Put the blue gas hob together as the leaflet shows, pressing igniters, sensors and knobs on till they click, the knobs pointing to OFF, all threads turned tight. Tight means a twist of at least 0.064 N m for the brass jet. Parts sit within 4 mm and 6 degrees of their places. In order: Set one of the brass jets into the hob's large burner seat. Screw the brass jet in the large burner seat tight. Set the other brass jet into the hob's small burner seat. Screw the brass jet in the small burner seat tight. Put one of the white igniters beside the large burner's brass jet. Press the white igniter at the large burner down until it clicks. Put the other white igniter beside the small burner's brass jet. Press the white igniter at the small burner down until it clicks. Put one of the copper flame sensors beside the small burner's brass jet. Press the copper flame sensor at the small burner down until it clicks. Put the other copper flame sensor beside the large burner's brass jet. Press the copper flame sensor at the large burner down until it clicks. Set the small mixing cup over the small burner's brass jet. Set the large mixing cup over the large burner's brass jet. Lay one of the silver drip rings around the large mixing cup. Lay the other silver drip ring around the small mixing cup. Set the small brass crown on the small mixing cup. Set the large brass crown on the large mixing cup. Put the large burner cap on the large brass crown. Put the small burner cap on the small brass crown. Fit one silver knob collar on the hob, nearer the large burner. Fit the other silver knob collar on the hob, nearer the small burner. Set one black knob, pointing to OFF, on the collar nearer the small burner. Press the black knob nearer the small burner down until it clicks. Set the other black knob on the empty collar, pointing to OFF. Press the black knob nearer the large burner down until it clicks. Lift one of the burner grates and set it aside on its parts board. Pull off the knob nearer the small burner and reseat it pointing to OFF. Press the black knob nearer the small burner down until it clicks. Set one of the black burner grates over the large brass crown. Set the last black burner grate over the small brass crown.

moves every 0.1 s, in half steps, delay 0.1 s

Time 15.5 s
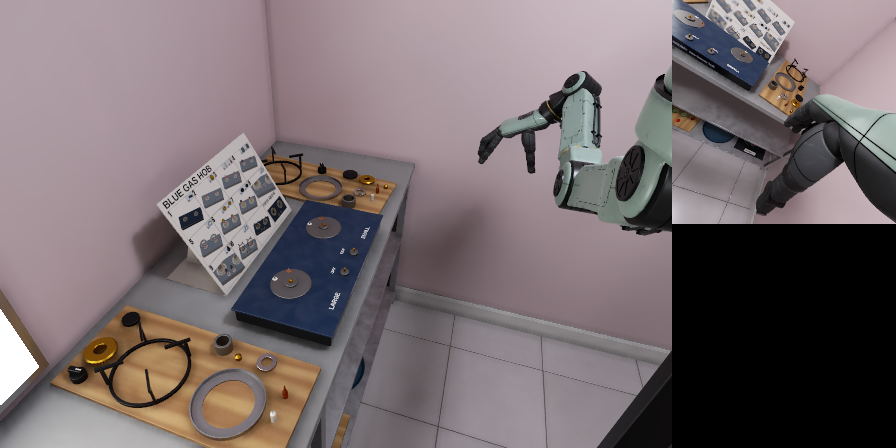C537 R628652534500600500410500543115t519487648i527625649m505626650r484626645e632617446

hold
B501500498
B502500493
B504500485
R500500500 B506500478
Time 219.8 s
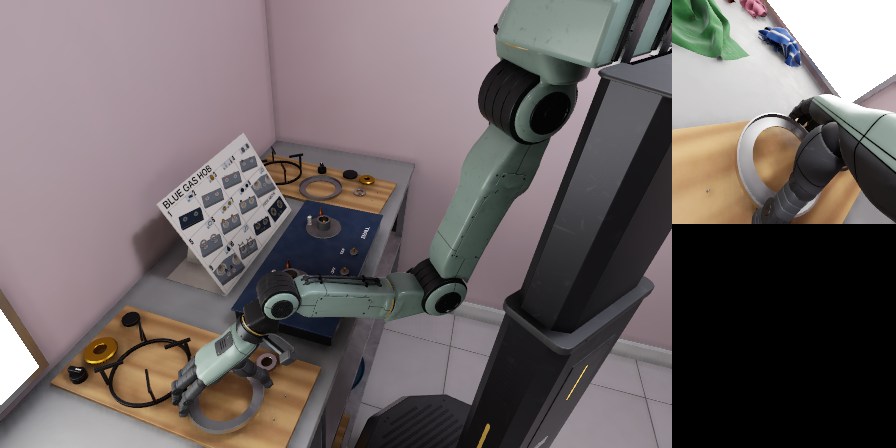C537 R450696379497600499407497463115t520472639i527640640m505641640r484636640e557663420

R517422548501504497500t496505501
R524454574503506496500
R531484592502508495500
R535498599500510496500
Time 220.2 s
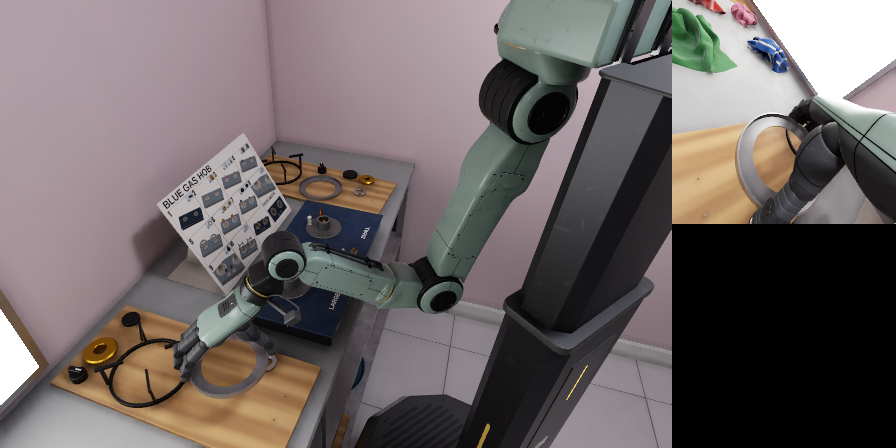C537 R454683389498600499406498466115t520472639i528641639m505642640r484636640e558663422

R533500600501512497500t497503501r500495502
R533500600502512499500
R533500600502512499500
R535500599502514499500
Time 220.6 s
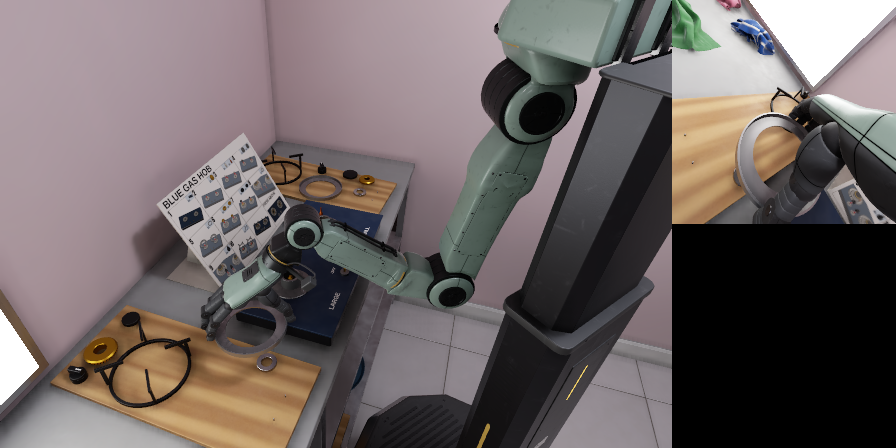C537 R461683411499600499404499473115t520472639i528640640m505642640r484636640e566664426

R535500599502514499500
R533500600502516499500
R533502600500516500500i500488505r501494502
R534500597501516502500
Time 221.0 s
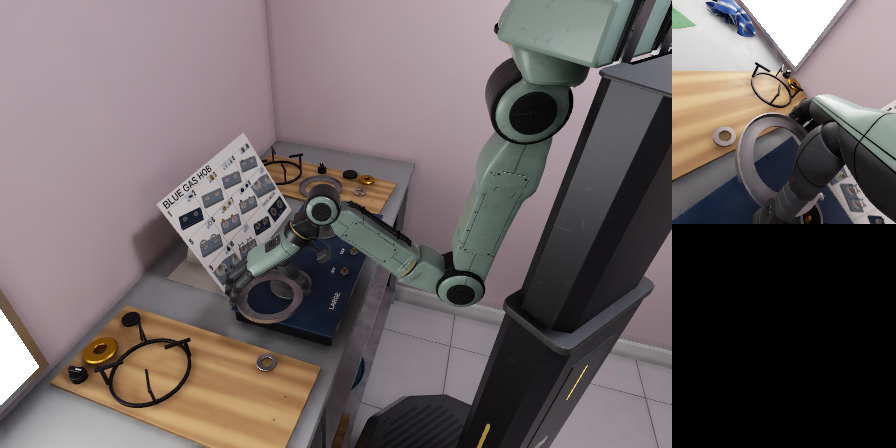C537 R470683435499600499401499486115t520472639i528640640m505642640r484636640e575665428

R533500591501516502500
R524500571501512502500
R517500548503508501500
R509500525503506501500
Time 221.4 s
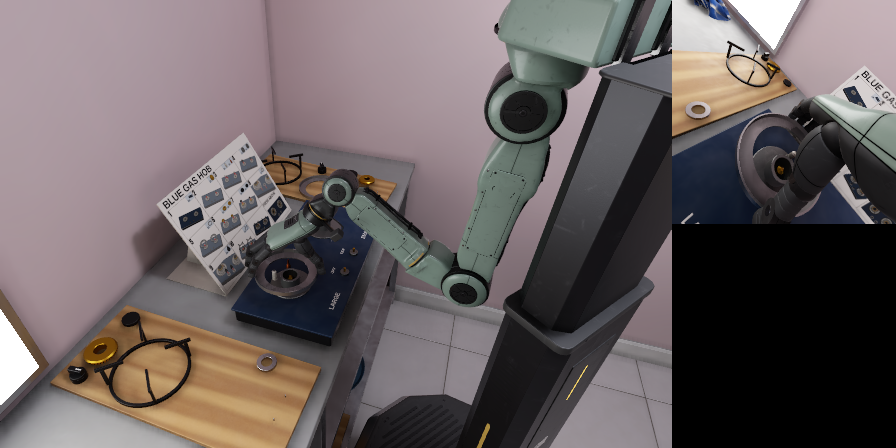C537 R476683452497600498400497495115t520472639i528640640m505642640r484636640e577665428

hold
R500500500
hold
R500502500
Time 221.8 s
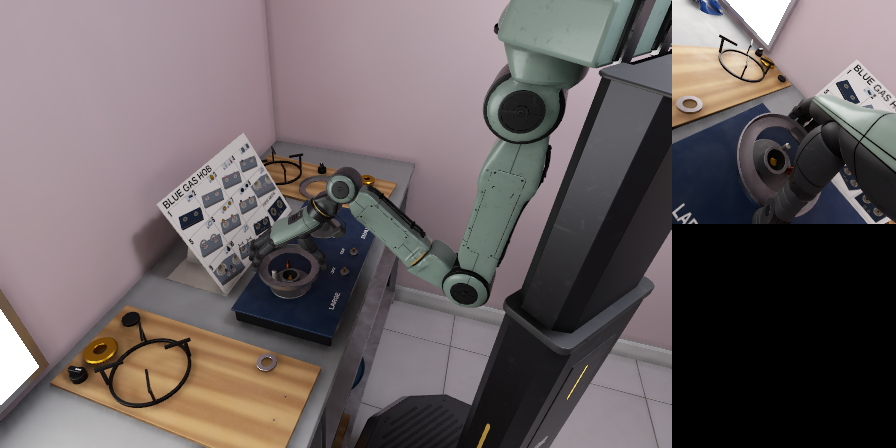C537 R477683455496600499400496497115t520472639i528640640m505642640r484636640e578665428

R498516501
R498530501500498500500
R498536501
R501538502
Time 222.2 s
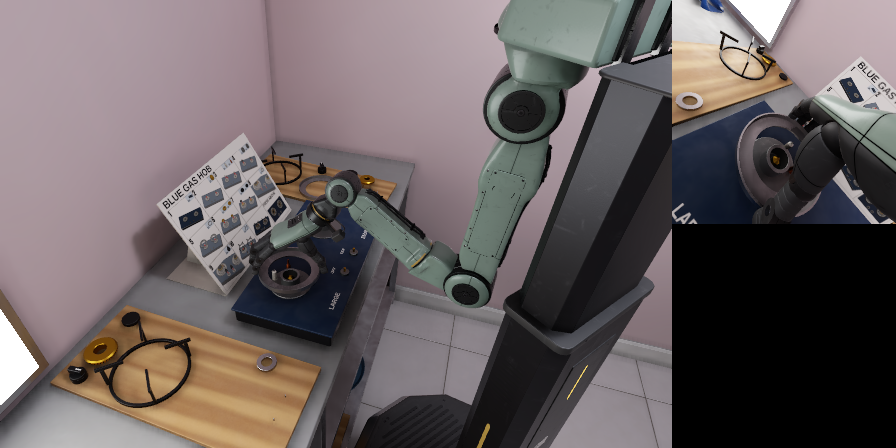C537 R476688455497600499400497496115t520472639i528640640m505642640r484636640e580666427

R501536502
R500534500
R500526500
R502518499
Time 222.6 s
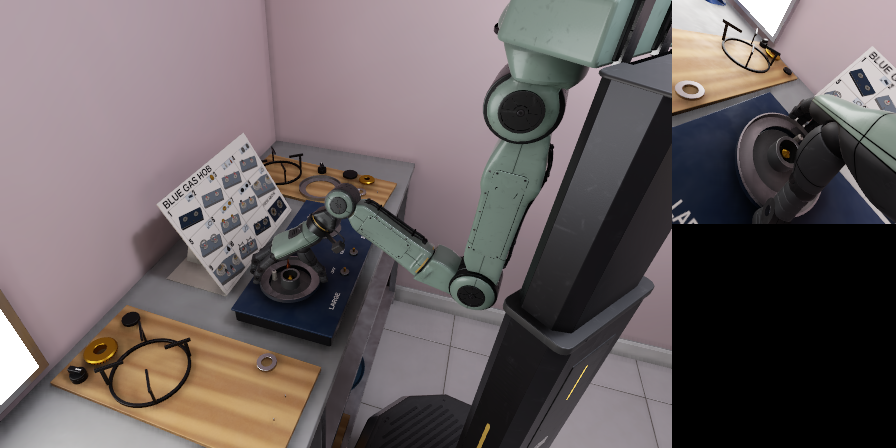C537 R476696455497600499400497496115t520472639i528640640m505642640r484636640e582666426

R500508500
hold
hold
R500504500i499491504m501494502r500495502
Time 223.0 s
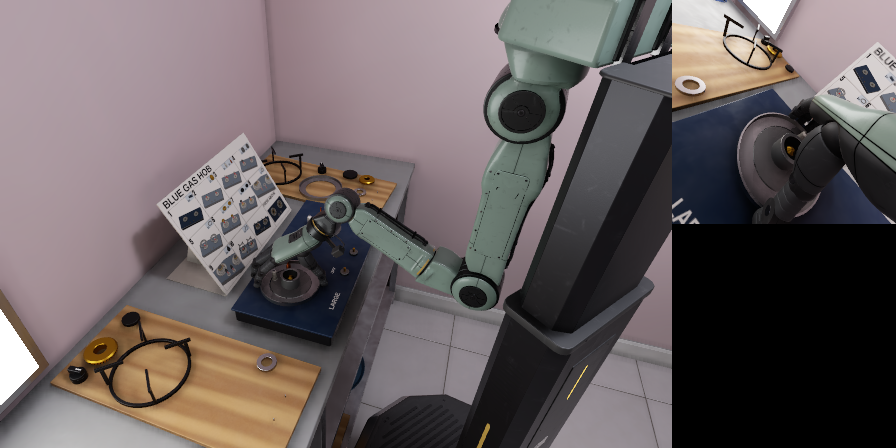C537 R476697455497600499400497496115t520472639i528640640m505641640r484636640e582665426

Rt499501501i500497502m500498501r500498501
Rt500499500i500500499m500501500r500501500
Rt500499499i500500499m500500499r500501499
Rt499499499i500500499m500501499
R502498499t498499499i500501500m500501499r500501499
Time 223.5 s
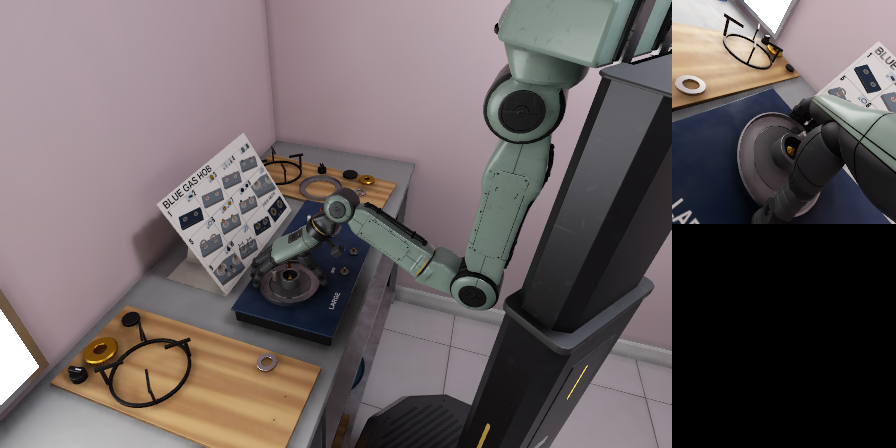C537 R476697455497600499400497496115t520471638i528642638m505643639r484637640e582665426

R502476499t499496498i500503498m500503497r500503497
R500454504t500493495i500506495m500506494r501506495
R503450530500508500500t501494496i500504496m500504496r500510492
R506460558499516498500t500498498m500501498
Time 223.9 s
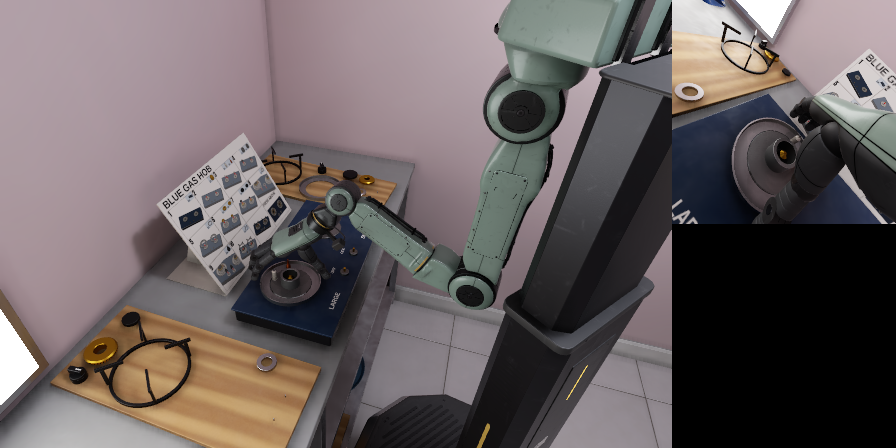C537 R477689458497600500400497499115t520464634i528647634m505648634r484644634e580666427

R508478582499522498500
R509496597500524496500i499500500m500499501r500501499
R512504603502526495500
R510504604503528496500
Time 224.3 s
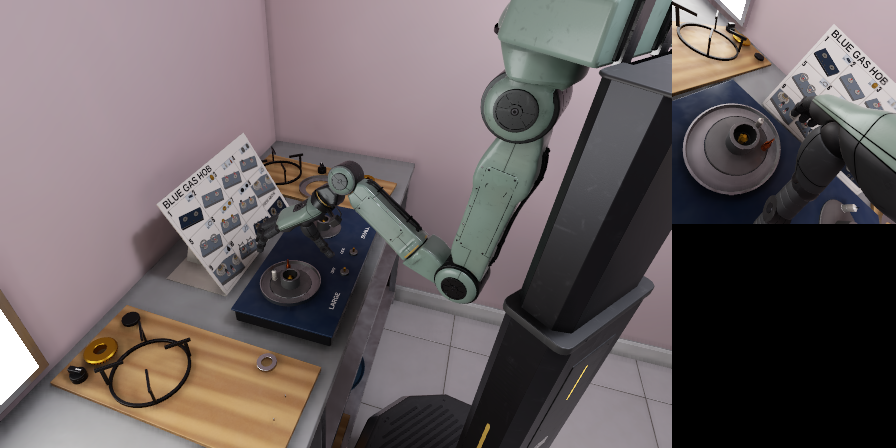C537 R479687478499600499401499517115t519464634i527647634m505647635r484648631e574665432

R510504604501526497500
R513504604501524497500
R513504604502522499500
R510504604503522501500
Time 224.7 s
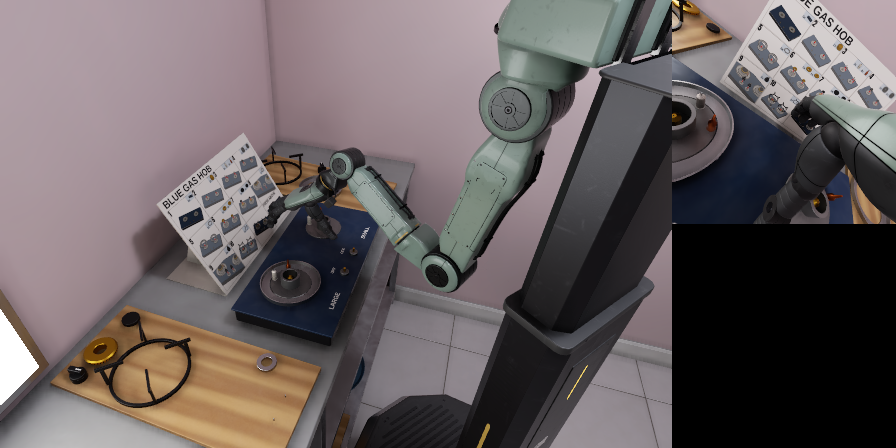C537 R482688499500600498406501533115t519464634i527647634m505647635r484648631e569664438

R510504604503522501500
R512504603502522499500
R512504603502520499500
R512504603504518500500
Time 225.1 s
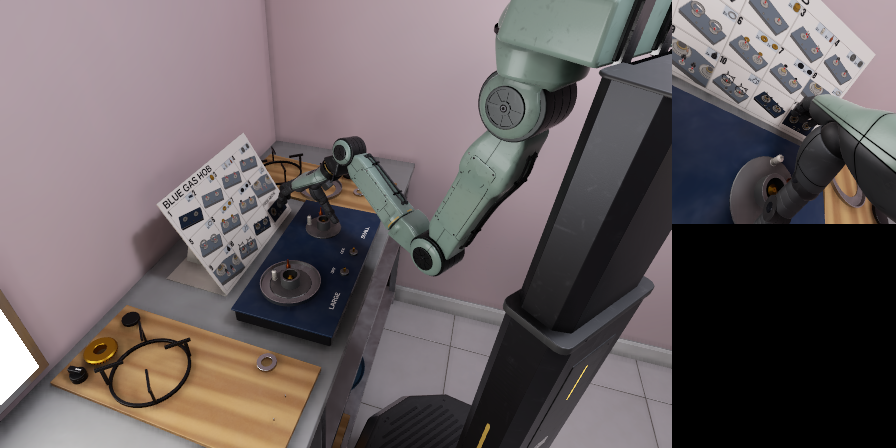C537 R484689525500600498414501550115t519464634i527647634m505647635r484648631e562661451

R512504603504516500500
R512504603502516499500
R510504604502516499500
R510504604503516501500
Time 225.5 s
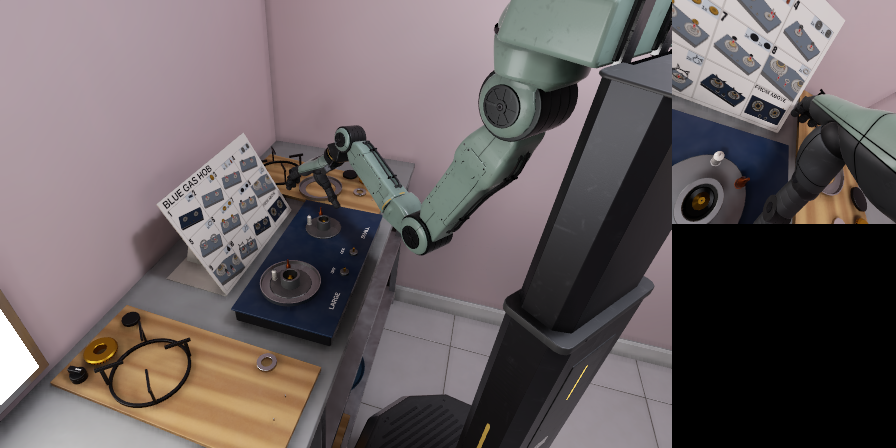C537 R487690545500600499420501560115t519464634i527647634m505647635r484648631e559657460

R512504603503516501500
R511504601505514502500
R509504602505512502500
R511506601504512503500
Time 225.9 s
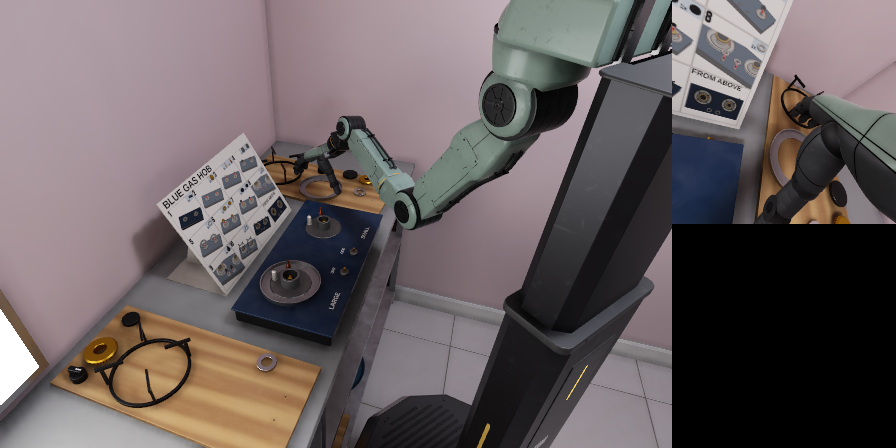C537 R490691568500600500427500568115t519464634i527647634m505647635r484648631e555650475

R511512596504512503500
R509524584505510502500
R504534550505506502500
R501536518
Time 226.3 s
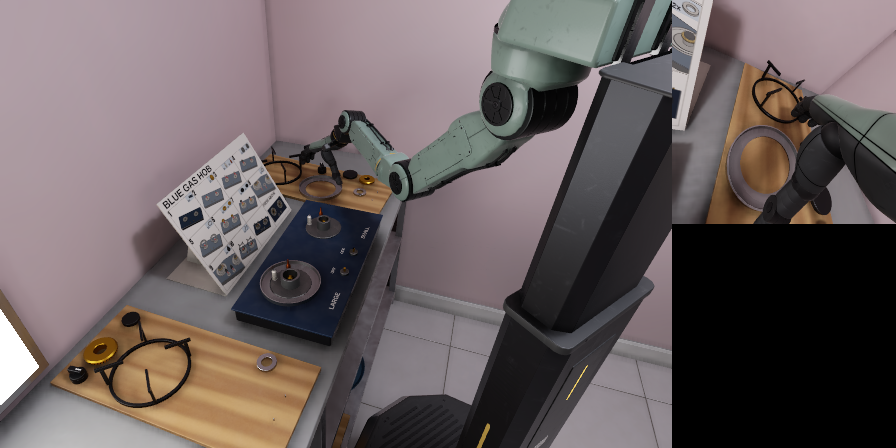C537 R492695588499600501433498574115t519464634i527647634m505647635r484648631e553639489

R498524501
hold
hold
hold
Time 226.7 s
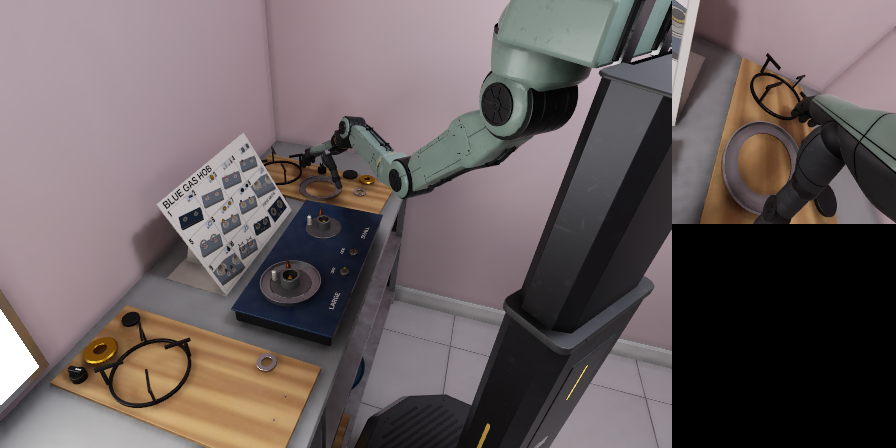C537 R492699589498600503433497574115t519464634i527647634m505647635r484648631e552638490

R495516498
R493530495
R492538493
R493538495
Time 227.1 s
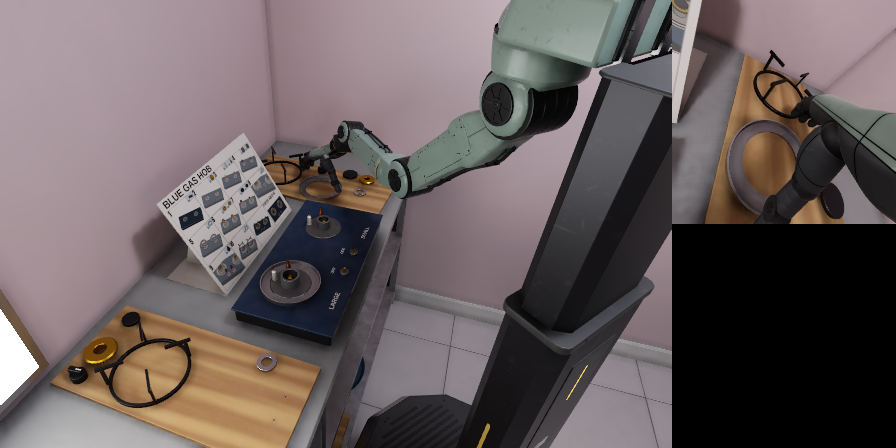C537 R491704588498600503433497574115t519464634i527647634m505647635r484648631e552638490

R495532496
R495522496
R496512497
hold
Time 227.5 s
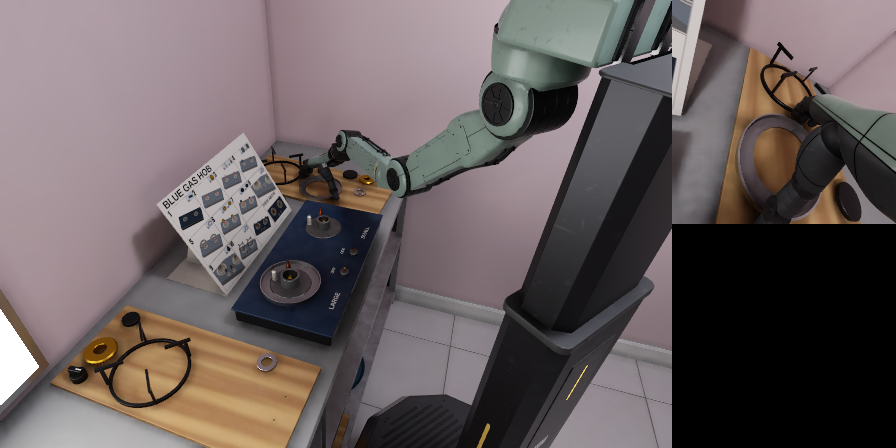C537 R490710587498600503433497574115t519464634i527647634m505647635r484648631e551637491

hold
Rt500502502i500498502m500498502r500498502
Rt500506503i500494504m500495504r500494504
Ri500494505m500495504r500494504
Rt500502501i500494504m500494504r500494504
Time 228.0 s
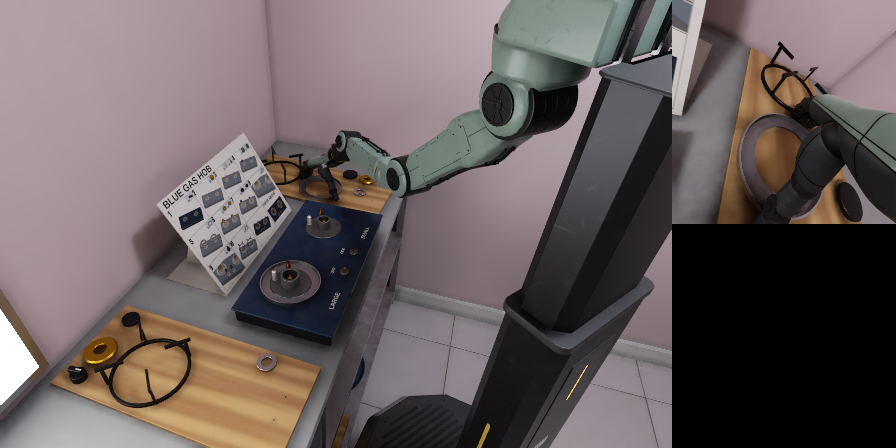C537 R490710587498600503433497574115t519466635i527642638m505643639r484643634e551637491

Rt500497499i500495504m500495504r500496504
Rt500498499i500499500m500499500r500495504
Rt500504502i500498501
R502504499498502501500i500497501m500499499
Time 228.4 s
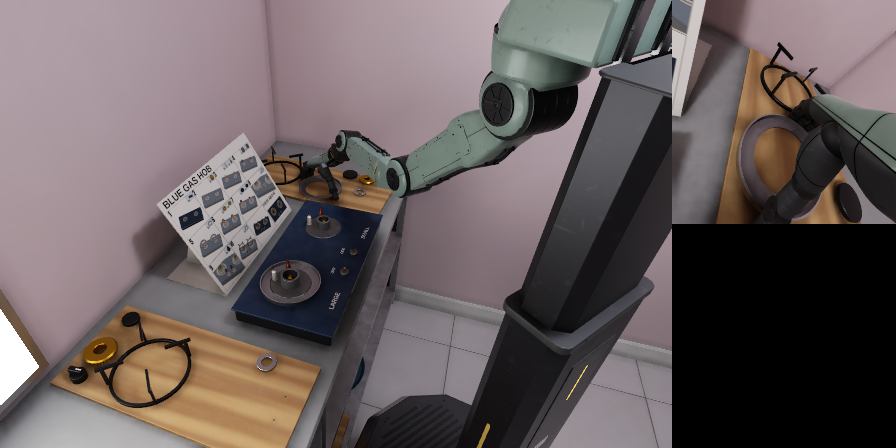C537 R490710588498600503433497574115t519465635i527640639m505641640r484638639e551637490

Rt500507504i500495502m500497501r500498501
R500502500500500500500t500507503i500493503m500495502r500497502
Rt500506504i500492504m500494503
Rt499507503i500491504m500494503r500498501
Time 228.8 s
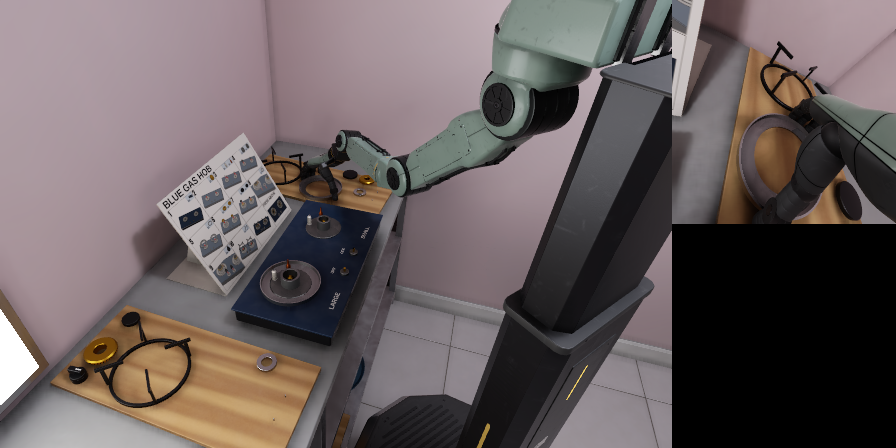C537 R490709587498600502433497574115t520470638i527639640m505641640r484636640e551637491

Rt499508503m500493502r500498501
R500500500i499491504m500494502r500498501
R500478500i499490504m500493502r500497501
R498448501
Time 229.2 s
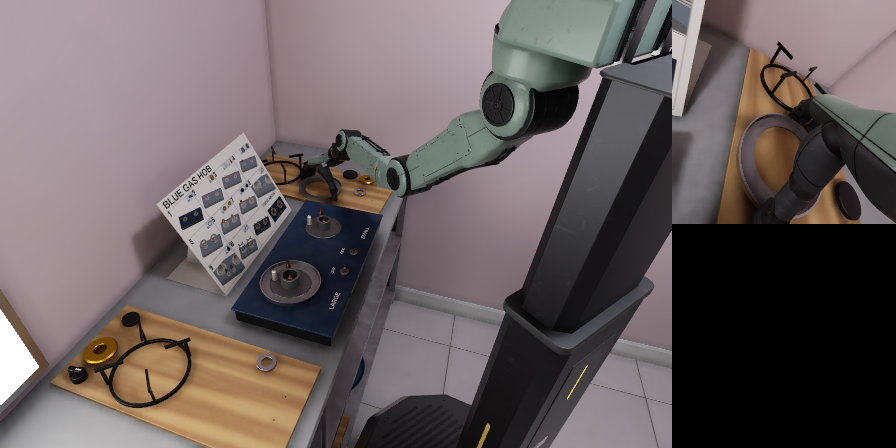C537 R490709587498600502433498574115t521472639i527640640m505641641r484636640e551637491

R498418501t496504502i500488505r501496501
R500402496
R501408472
R502428449496502497500
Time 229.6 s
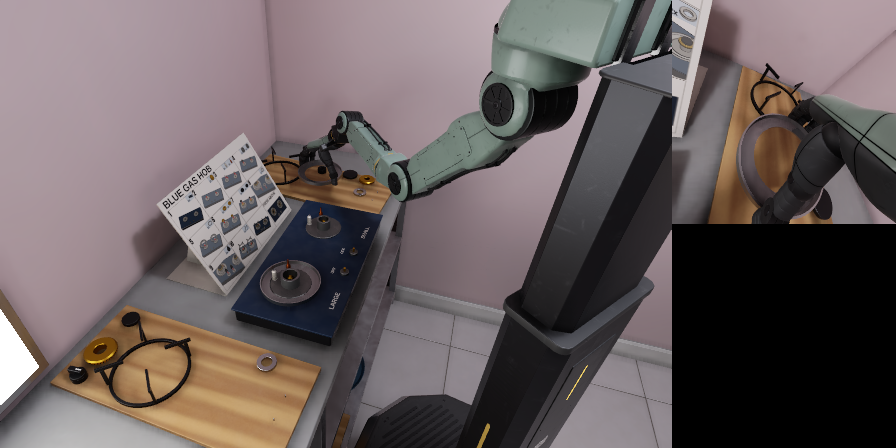C537 R490688585498600503433496575115t520472639i528639641m505640641r484636640e552641487

R504460423
R504484402495502496500t497505501i499489504m501493502
R505498391
R505500391
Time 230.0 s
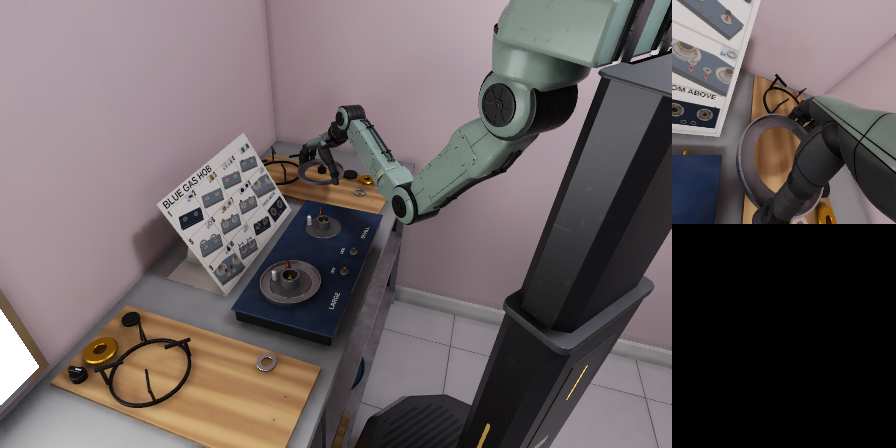C537 R491683568500600501435499576115t520472639i528639641m505640641r484636640e554648477

R507502390497500499500
R505500391t496503500m501492502
R505500391
R505502391
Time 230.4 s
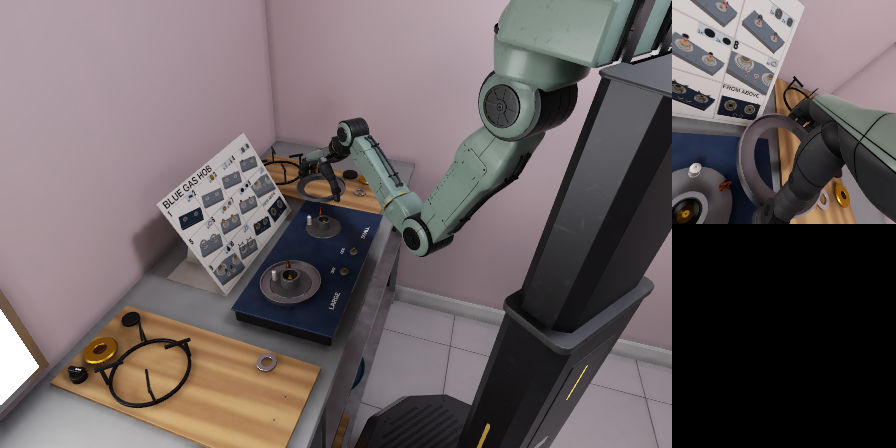C537 R492683544500600501435499576115t520472639i528640640m505641641r484636640e559658460

R505502391500498500500
R506502397501496502500
R506502415501496502500
R505500441
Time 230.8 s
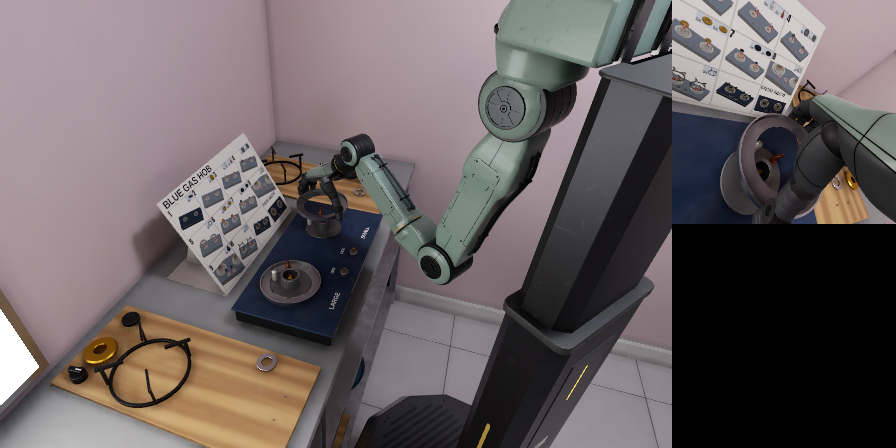C537 R494683521499600503434497575115t520473639i528640640m505641641r484636640e567663443

R501500468
hold
Rt496503501r501495502
hold
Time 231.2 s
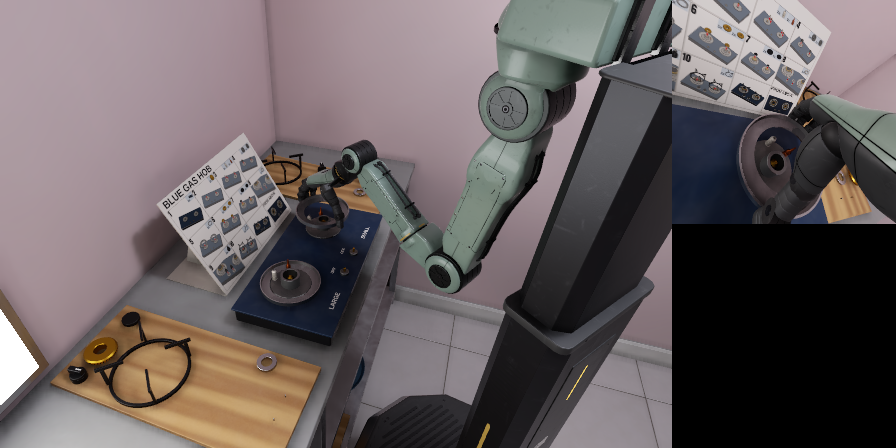C537 R494683515499600502434497575115t520473639i528640640m505641641r484636640e571664437

R500500500
R501516497499498503500
R504536495i499487505r501494502
R505548497
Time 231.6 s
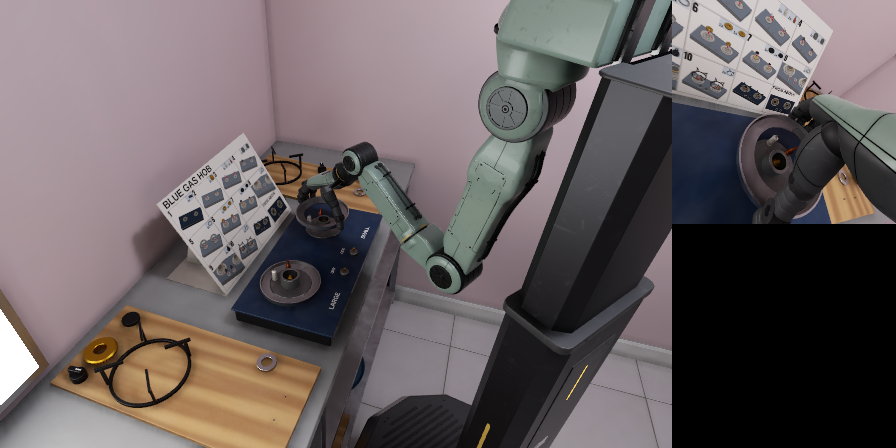C537 R494687514498600502433497574115t520472639i528640641m506641641r484636640e573665436

R502550499
R499542498
R499532498
R502516499
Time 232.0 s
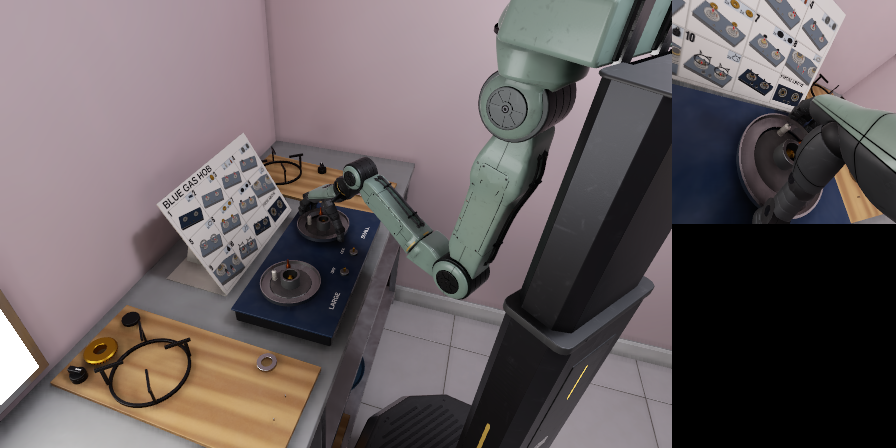C537 R494696514498600502433497574115t520472639i528640641m506641641r484636640e575665433

R502504499
hold
hold
R500502500t497502501i499493503m500495502r501496501
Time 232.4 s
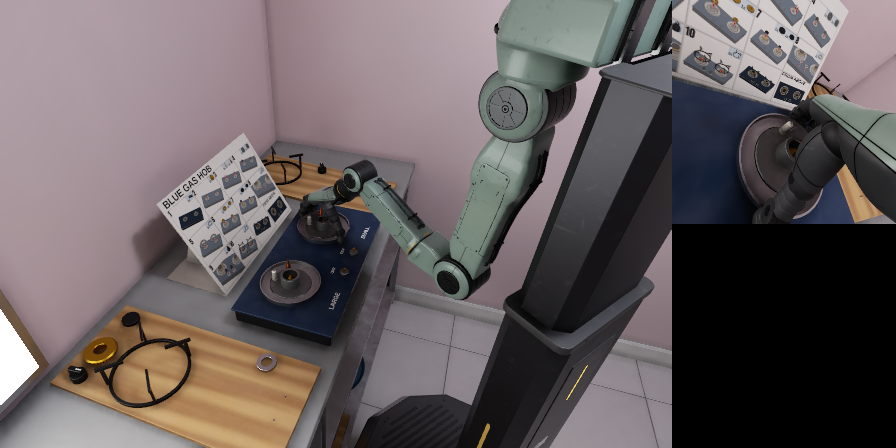C537 R495697514498600501433497574115t520472639i528640641m505641641r484636640e575665433

Rt500501500i500499500m500499500r500499500
Rt500500499i500501500m500500499r500501500
Rt498499499i500500499m500501499r500501499
Ri500500499r500501499
R500498500t500498499i500500499m500501499
R500482500t500495497i500504497m500504496r500504497
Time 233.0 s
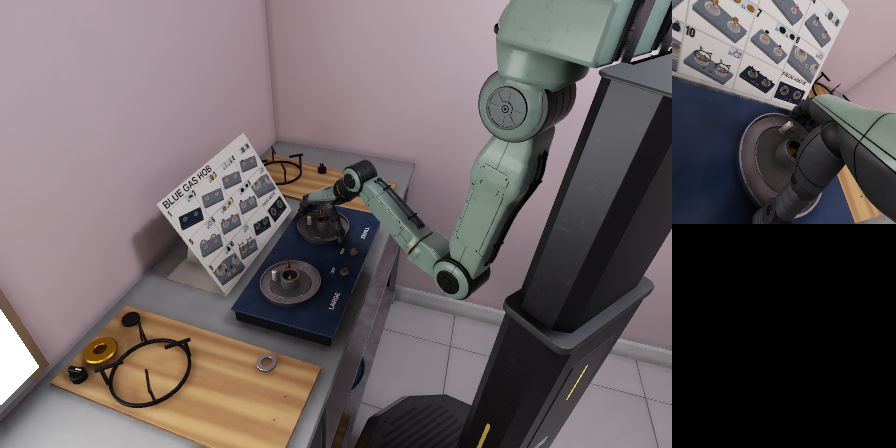C537 R495697514498600501433498574115t519471638i528642639m505643640r484638639e575665433

R500464500t500492494i500507494m500506493r500509492
R500460500t500494496i499505495m500504495r500509492
R500466500t500498499i499502498m500502499
R500480500t500501501m500500501
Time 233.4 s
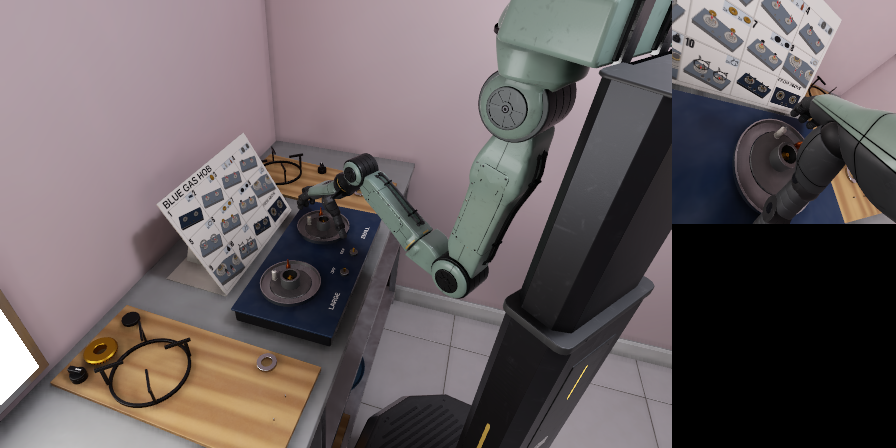C537 R495690514497600502433497574115t519463633i527648633m505648634r484647631e574665435

hold
Rm500499500
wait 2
Rt500503502i499497503m500491503r500498501
Rt501509507i496490508m500458504r499477507
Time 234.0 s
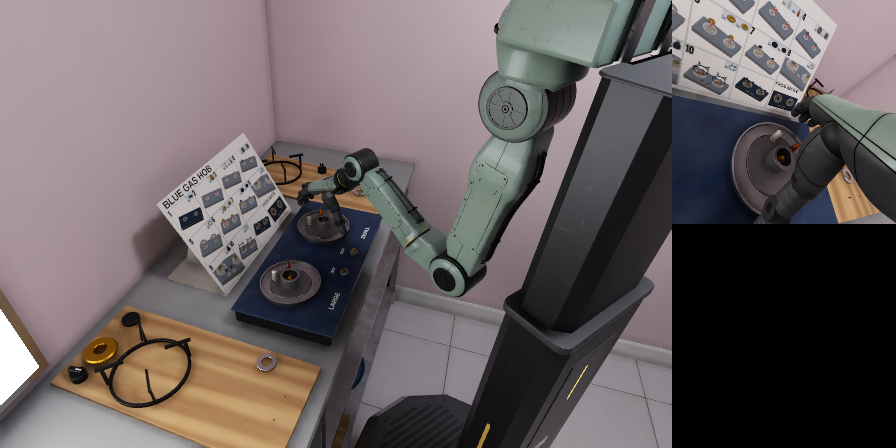C537 R495688514497600502433497574115t519464634i527647634m505647635r484648630e573665435

Rt500516511i494483512m501421482r500425496
Rt500519511i494481511m502422461r502410467
Rt503515507m502450455r503431448
Rt500508503m502482471
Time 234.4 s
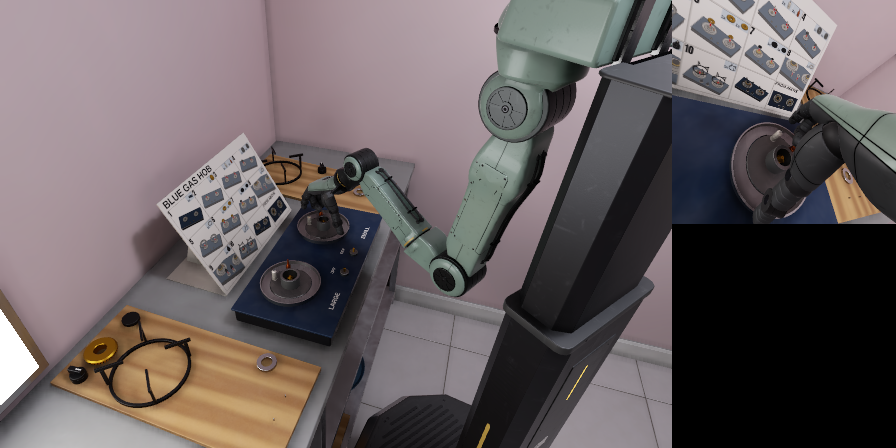C537 R495689514498600502433497574095t519481646i521629647m507563611r484563615e573665435

Rm501495488
Rm500499495r501499492
Ri500497501r501500493
R504492507500502500500t500504501i500490502
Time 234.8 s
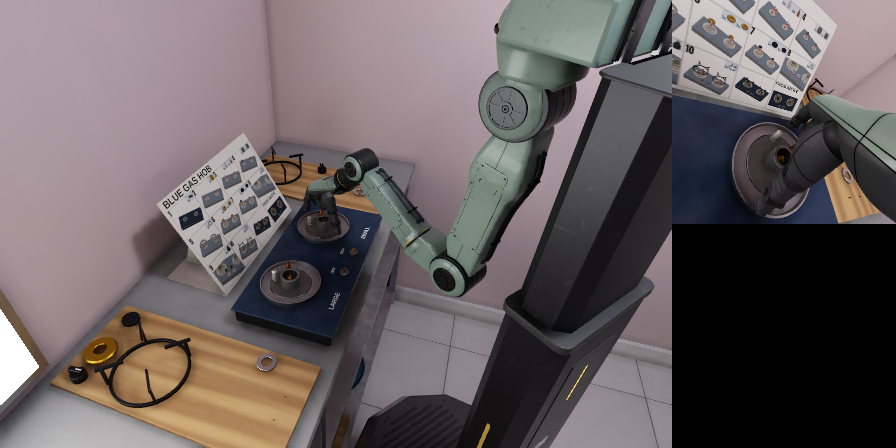C537 R495688514497600502433497574084t520486647i520625648m508553591r486548585e573665435

R508478519500504500500t500507502i500487502
R519480544497510499500t500510501i500487501
R534496572496516497500t500511500i500489500
R542506591496520497500t500511500i500489500
